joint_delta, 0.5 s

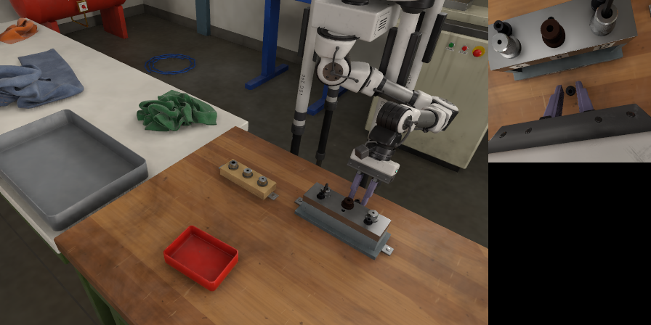R joints -117 71 79 134 102 87 -13, 541 273 30, 41 0 -91, 0 -100 0, 24. Torso joints 578. Base. Camera 1250 453 679, -61 -48 -63, -63 77 2

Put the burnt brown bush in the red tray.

R518535432502450520455516 B500500500
